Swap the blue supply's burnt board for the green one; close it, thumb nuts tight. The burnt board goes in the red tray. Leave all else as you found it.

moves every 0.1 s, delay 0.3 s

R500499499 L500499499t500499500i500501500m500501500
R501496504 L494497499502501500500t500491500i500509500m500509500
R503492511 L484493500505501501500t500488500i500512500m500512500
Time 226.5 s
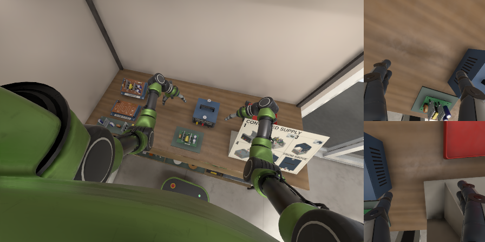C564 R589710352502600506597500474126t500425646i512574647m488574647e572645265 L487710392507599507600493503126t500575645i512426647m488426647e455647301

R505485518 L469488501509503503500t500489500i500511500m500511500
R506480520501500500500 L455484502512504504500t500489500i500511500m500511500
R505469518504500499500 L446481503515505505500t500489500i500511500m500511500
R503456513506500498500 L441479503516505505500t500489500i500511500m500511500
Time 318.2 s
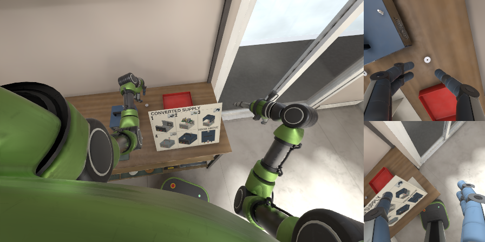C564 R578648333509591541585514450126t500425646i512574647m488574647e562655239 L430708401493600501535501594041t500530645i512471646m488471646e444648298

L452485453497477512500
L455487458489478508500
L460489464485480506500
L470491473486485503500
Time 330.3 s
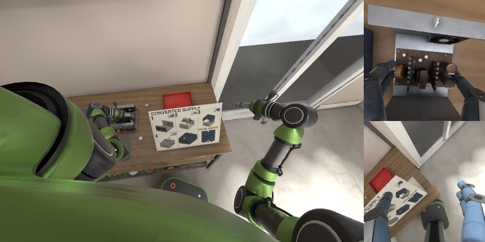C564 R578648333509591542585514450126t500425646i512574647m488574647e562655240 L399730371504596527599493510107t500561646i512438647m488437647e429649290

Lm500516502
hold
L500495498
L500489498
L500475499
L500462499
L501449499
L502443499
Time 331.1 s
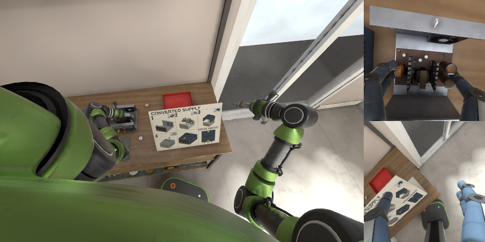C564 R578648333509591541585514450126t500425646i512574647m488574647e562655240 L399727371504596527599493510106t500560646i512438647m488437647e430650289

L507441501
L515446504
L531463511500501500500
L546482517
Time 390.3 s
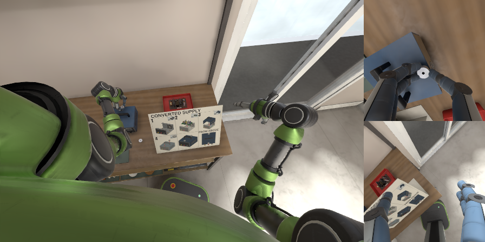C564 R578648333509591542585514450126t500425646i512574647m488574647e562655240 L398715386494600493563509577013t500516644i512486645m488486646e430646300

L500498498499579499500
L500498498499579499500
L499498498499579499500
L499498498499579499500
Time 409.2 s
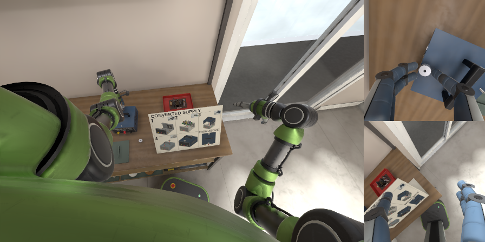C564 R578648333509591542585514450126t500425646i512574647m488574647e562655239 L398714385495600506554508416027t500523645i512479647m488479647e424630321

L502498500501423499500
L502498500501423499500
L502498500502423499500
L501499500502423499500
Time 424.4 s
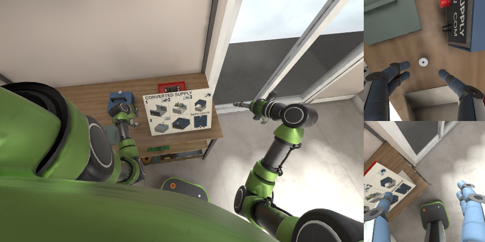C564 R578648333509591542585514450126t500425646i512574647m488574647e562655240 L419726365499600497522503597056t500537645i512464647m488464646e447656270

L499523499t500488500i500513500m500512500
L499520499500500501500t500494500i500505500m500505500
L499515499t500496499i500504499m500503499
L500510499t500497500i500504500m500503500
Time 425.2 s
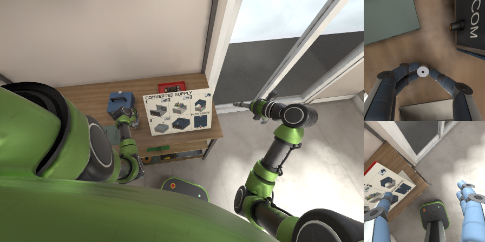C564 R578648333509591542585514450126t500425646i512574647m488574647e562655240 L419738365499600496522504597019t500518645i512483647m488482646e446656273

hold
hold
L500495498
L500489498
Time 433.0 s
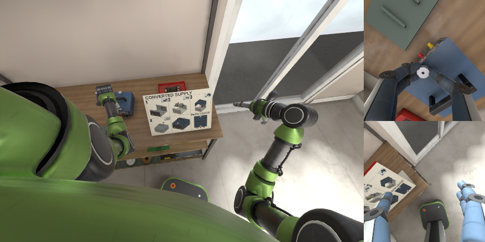C564 R578648333509591542585514450126t500425646i512574647m488574647e562655240 L389715383504600494437507577014t500516644i512485646m488484646e435649295

L501496498500487500500t500499500i500501500m500501500
L501495497500468500500t500501500i500499500m500499500
L501494497500449500500t500502500i500497500m500497500
L500495497500434500500t500502500i500496500m500496500
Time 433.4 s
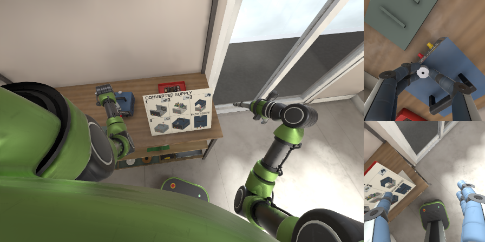C564 R578648333509591542585514450126t500425646i512574647m488574647e562655240 L389715383505600495434507575015t500517645i512484646m488484646e435649295

L500496497500426501500t500501499m500497500
L499497498500422501500
L500498498500421502500
L500498498499421501500
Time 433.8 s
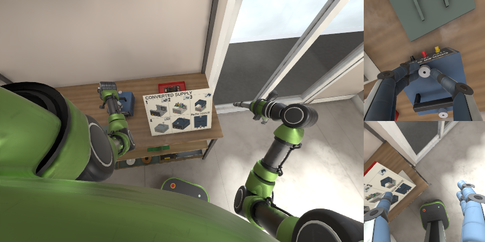C564 R578648333509591542585514450126t500425646i512574647m488574647e562655240 L390714382509600499402509519023t500521645i512481646m488481646e435646300

L500498498499422501500
L500498497499422500500
L501498497499422500500
L502498497499422500500
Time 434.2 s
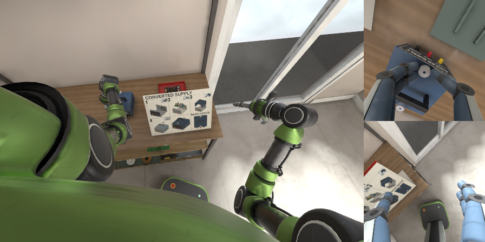C564 R578648333509591542585514450126t500425646i512574647m488574647e562655240 L390714382507600505417508445023t500520644i512480646m488480646e432642308

L502497497499422499500
L502497498499422499500
L502498498499422498500
L502498499500421498500t500501501i500499500m500499500
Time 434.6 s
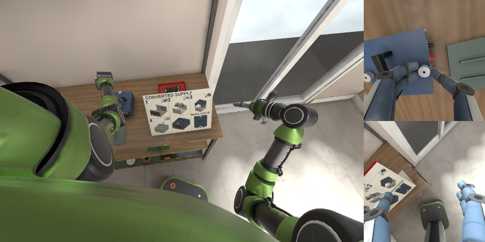C564 R578648333509591542585514450126t500425646i512574647m488574647e562655240 L390714382500600508490508401023t500520644i512480646m488480646e426633318

L502498499501421499500t500502501
L502498500501421499500m500498500
L502499500501421499500i500499500
L502499501501421499500t500501500
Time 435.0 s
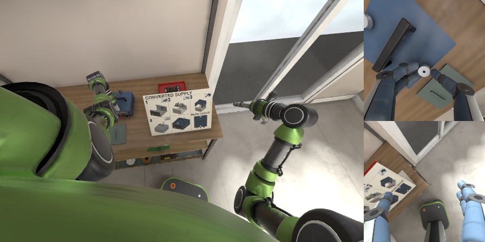C564 R578648333509591542585514450126t500425646i512574647m488574647e562655240 L390714382494600505571508430024t500521645i512480646m488480646e420629319

L502499500502421499500
L501498501502421499500
L501498500503421499500
L500498501503421500500
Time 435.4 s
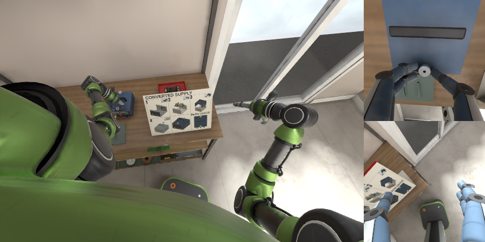C564 R578648333509591542585514450126t500425646i512574647m488574647e562655240 L390714382492600497597509521027t500522645i512479646m488478646e422638308

L500499500502422500500
L500499501502424501500
L499500501502427501500
L499500502503444502500
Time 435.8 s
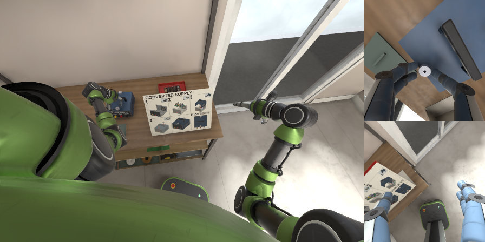C564 R578648333509591542585514450126t500425646i512574647m488574647e562655240 L390714382496600492554509584027t500522645i512479646m488478646e427645300

L499500502503466502500
hold
hold
hold
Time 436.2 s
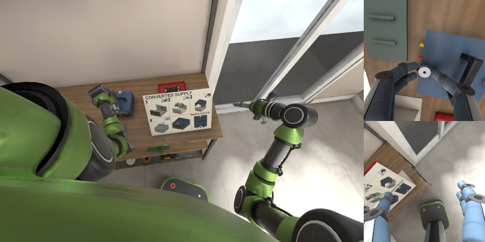C564 R578648333509591542585514450126t500425646i512574647m488574647e562655240 L390714383502600493479508597027t500523645i512479646m488478646e433649294

hold
L501499499500501500500t500496500i500505500m500504500
hold
L500499499500502500500t500496500
L500499499500503500500t500496500i500504500m500504500
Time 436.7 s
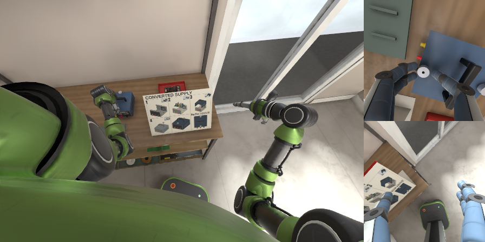C564 R578648333509591542585514450126t500425646i512574647m488574647e562655240 L390714383502600493474507596027t500523645i512479646m488478646e434649294

L500499499500504500500t500496500m500504500
L500499499500509500500t500496498i500504498m500503499
L501499499500527500500t500492497i500507497m500506498
L501499498500547500500t500487494i500511495m500509496
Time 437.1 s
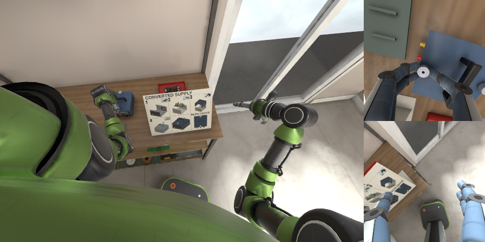C564 R578648333509591542585514450126t500425646i512574647m488574647e562655240 L390714383501600493477507597018t500518645i512483647m488483646e433649294

L502499498500564500500
L502499498500573500500t500485493i500511496m500510496
L502498498501577499500t500484493i500512496m500511496
L502498498501578499500t500482492i500514495m500512495
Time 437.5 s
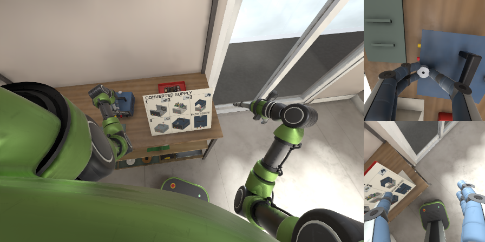C564 R578648333509591542585514450126t500425646i512574647m488574647e562655240 L390715383500600492501508600015t500517645i512485646m488485646e432648295

L501498498500579498500
L501498498500579498500t500483492
L500498498499579499500
L500498498499579499500
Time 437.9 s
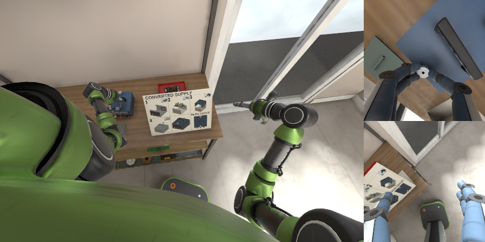C564 R578648333509591542585514450126t500425646i512574647m488574647e562655240 L390715383493600495575508566014t500516644i512485646m488485645e426644301

L499497498499579499500
L499497498499579499500
L499497498499579500500
L499497498499579500500
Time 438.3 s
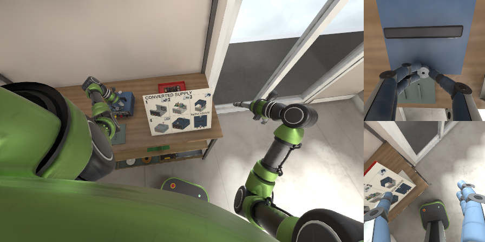C564 R578648333509590542585515450126t500425646i512574647m488574647e562655240 L390715383492600503596508473013t500516644i512486646m488485645e419632316

L499497499499579501500
L499497499499579501500
L499497499499579502500
L499497500499579502500
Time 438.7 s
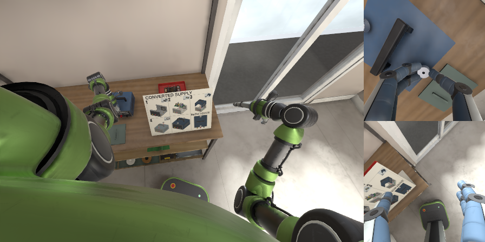C564 R578648333509591542585514450126t500425646i512574647m488574647e562655240 L390715382498600508539508408013t500516644i512486646m488486645e422629321

L499497500499579502500
L499497500500579502500
L500497500500579502500
L500497501501580502500
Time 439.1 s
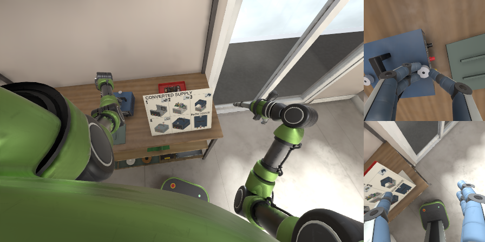C564 R578647333509591542585514450126t500425646i512574647m488574647e562655240 L390715382505600507454509412013t500516644i512486646m488486645e429636316

L501498501501580502500
L501497501501579502500
L501497500502577502500
L501497500502575502500
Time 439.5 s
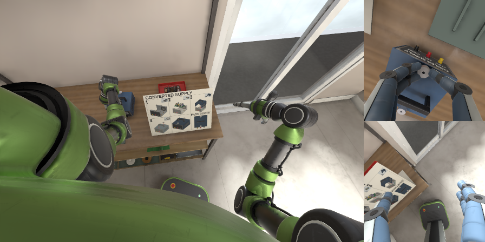C564 R578648333509591541585514450126t500425646i512574647m488574647e562655240 L390715382509600502405509470013t500516644i512486646m488486645e433642307

L500497501503559502500
L500497500503536502500
L500497500502516501500
hold
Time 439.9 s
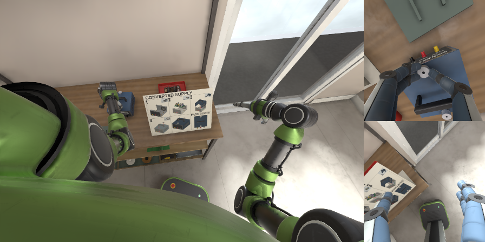C564 R578648333509591541585514450126t500425646i512574647m488574647e562655240 L390715383507600494422509562013t500516644i512486646m488486645e435648296

hold
hold
L500497499501495500500t500488495i500510496m500508497
L500497499501488500500t500497499i500503499m500503499
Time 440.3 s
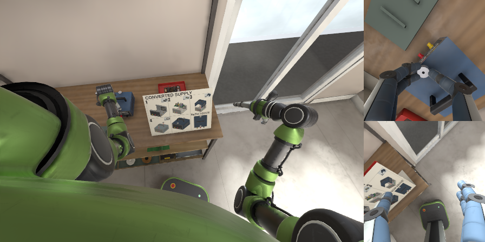C564 R578648333509591542585514450126t500425646i512574647m488574647e562655240 L390715383504600494437507578013t500516644i512485646m488485645e435649295

L500496498500469500500t500501500i500499500m500499500
L500496498500451500500t500503500i500498500m500498500
L500496498500435500500i500498500m500498500
L500497497500427501500t500501500i500498500
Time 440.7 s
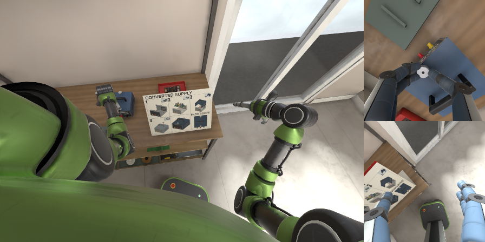C564 R578648333509591541585514450126t500425646i512574647m488574647e562655240 L390715383505600495434507575014t500516644i512485646m488484645e435649294

L499498498500423501500t500501500
L499499497499422501500
L500499497499422501500
L501498497499422501500i500498500m500499500
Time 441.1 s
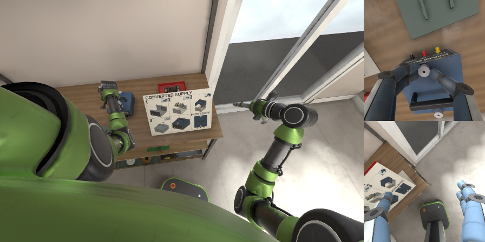C564 R578648333509591542585514450126t500425646i512574647m488574647e562655240 L390714383508600500401508510020t500519644i512482646m488482646e434645303

L501498497499422500500m500498500
L501498497499421500500i500498500
L502498496499421499500t500500501m500499500
L502498497498422499500
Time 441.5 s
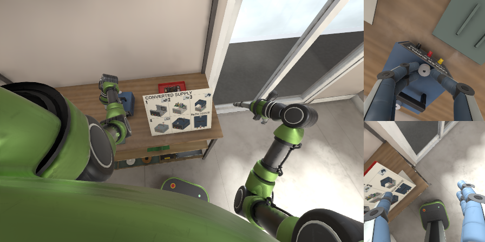C564 R578648333509591542585514450126t500425646i512574647m488574647e562655240 L390714383506600506422508438021t500520644i512481646m488482646e431639311

L502498497499422499500
L502497498499422499500
L502498498500422499500
L502498499500422499500t500499499
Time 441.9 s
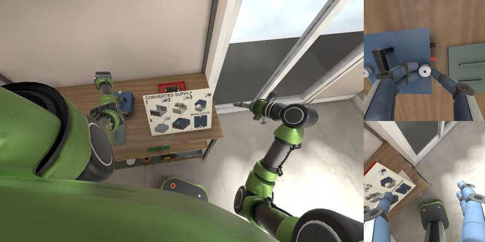C564 R578648333509591542585514450126t500425646i512574647m488574647e562655240 L390714383499600508510508401024t500521645i512479646m488480646e423629321

L502498499500422499500
L501498499500421499500t500498499
L501498499501421499500
L501499499501421499500
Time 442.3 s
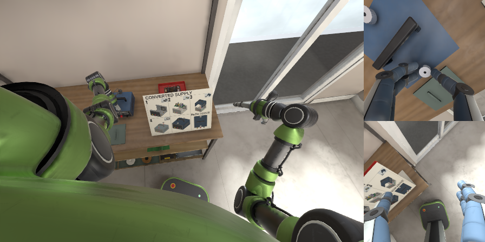C564 R578648333509591542585514450126t500425646i512574647m488574647e562655240 L390714383493600504583508445024t500521645i512479646m488480646e420632316

L501499500502422499500
L501499500502422499500
L500499499502422500500
L500499499501422500500t500501500
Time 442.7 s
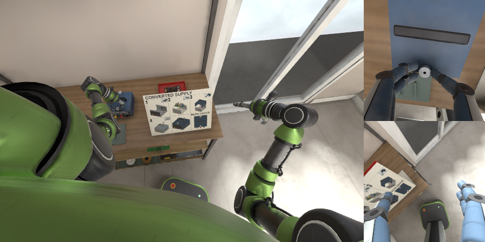C564 R578648333509591542585514450126t500425646i512574647m488574647e562655240 L390714383492600497595508530023t500520644i512479646m488480646e423640306

L500499500501423501500
L499501500502426501500
L499501501502442501500
L499500501502464502500m500499500
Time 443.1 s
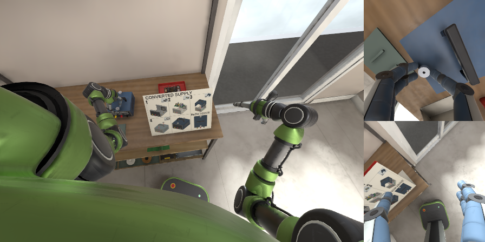C564 R578648333509591542585514450126t500425646i512574647m488574647e562655240 L390714383497600492547508588023t500520644i512479646m488480646e428646298

Lt500501501i500499500m500499501
Lt500502501m500498501
hold
hold
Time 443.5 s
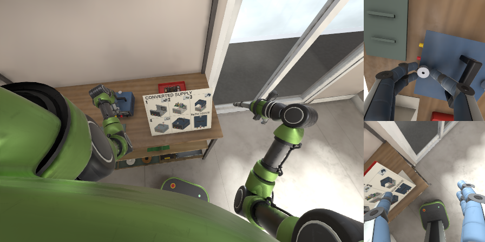C564 R578648333509591542585514450126t500425646i512574647m488574647e562655240 L390715383502600493477507597024t500521644i512479646m488480646e433649294

L501499498500501500500t500496500i500505500m500505500
L501500498500502500500
Lt500495500
L501499499500503500500t500498500i500501500m500501500
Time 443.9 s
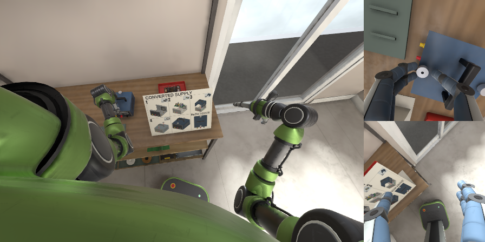C564 R578648333509591542585514450126t500425646i512574647m488574647e562655240 L390715383502600493474507596026t500522645i512479646m488479647e434649294

L501499499500504500500t500496499i500503499m500504499
L501499499500509500500t500490496i500508497m500509497
L501499499500527500500t500484493i500513495m500514495
L501499499500547500500t500484493i500513495m500513495
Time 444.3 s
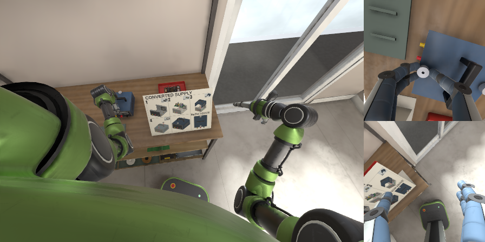C564 R578648333509591542585514450126t500425646i512574647m488574647e562655240 L390715383501600493477507597018t500518645i512483647m488482647e433649294

L501498498500564500500t500483493i500514495m500514495
L502498498501573499500t500482491i500515494m500515494
L501498498501577499500
L501498498501578499500t500482492i500514495
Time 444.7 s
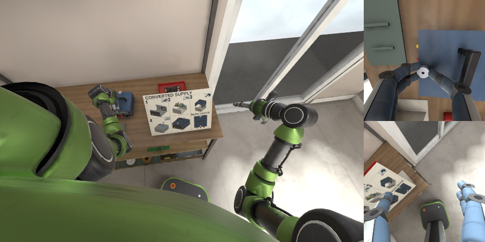C564 R578648333509591541585514450126t500425646i512574647m488574647e562655240 L390715383498600492519508598014t500516644i512485646m488485646e431647296

L501498498501579499500
L501498498500579499500
L500498498500579499500
L500498498499579499500
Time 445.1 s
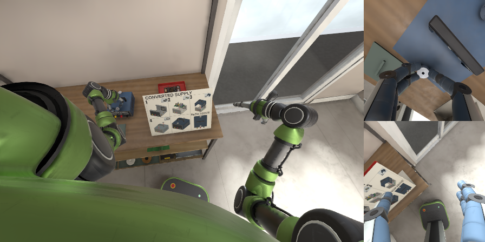C564 R578648333509591542585514450126t500425646i512574647m488574647e562655240 L390715383492600497587508548013t500515644i512485646m488485646e424642304

L499498498499579499500
L499498498498579499500
L498497498498579500500
L498497498498579500500
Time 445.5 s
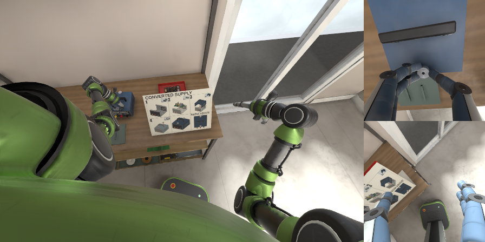C564 R578648333509590542585515450126t500425646i512574647m488574647e562655240 L390715383493600504592508462013t500516644i512486646m488485646e419633315

L498497499499579501500
L498498499499579501500
L498498500500579502500
L498498500499579502500
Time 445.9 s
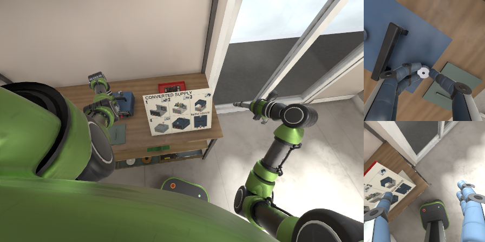C564 R578648333509591542585514450126t500425646i512574647m488574647e562655240 L390715382498600508539508408013t500516644i512486646m488486646e420628321

L498498500500579502500
L498498501500579502500
L499498501500579502500
L499498501500580502500
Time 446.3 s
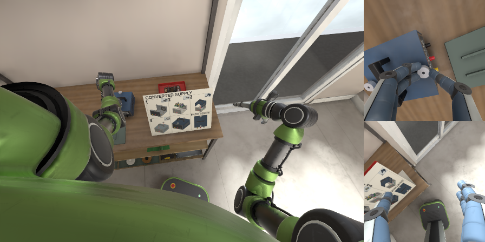C564 R578647333509591542585514450126t500425646i512574647m488574647e562655240 L390715382505600507453509412013t500516644i512486646m488486646e427633318

L500498501501580502500
L500498501502579502500
L501498501502577502500
L501497501502575502500
